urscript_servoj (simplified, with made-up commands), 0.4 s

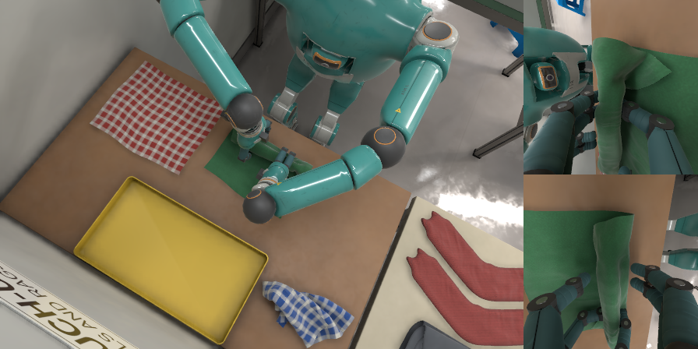R joints 143 50 -104 94 125 -76 -116, 487 -47 844, -18 5 -98, -98 0 18, 56, tips 0 -38 146, 12 36 146, -12 36 147. L joints 123 31 -95 47 -37 115 47, 482 45 829, -78 -5 -62, 62 0 -78, 9, tips 0 13 145, 12 -12 146, -12 -14 146. Torso joints 311. Base. Camera 824 98 1669, -31 -10 -95, -49 87 7
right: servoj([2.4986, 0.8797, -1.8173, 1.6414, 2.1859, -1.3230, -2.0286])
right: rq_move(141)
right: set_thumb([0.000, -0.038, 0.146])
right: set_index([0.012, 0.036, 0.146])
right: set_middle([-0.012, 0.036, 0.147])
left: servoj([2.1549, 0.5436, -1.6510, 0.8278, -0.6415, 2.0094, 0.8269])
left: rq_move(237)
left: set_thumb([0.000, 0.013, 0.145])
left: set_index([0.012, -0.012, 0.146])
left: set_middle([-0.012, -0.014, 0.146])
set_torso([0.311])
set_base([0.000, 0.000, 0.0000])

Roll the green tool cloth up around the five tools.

right: servoj([2.6194, 0.9344, -1.8970, 1.9090, 1.9286, -1.1216, -1.7807])
right: set_middle([-0.012, 0.036, 0.146])
left: servoj([2.1559, 0.5449, -1.6510, 0.8303, -0.6414, 2.0088, 0.8281])
left: rq_move(255)
left: set_thumb([0.000, 0.009, 0.143])
left: set_index([0.012, -0.009, 0.145])
left: set_middle([-0.012, -0.009, 0.145])
set_base([0.000, 0.000, -0.0001])
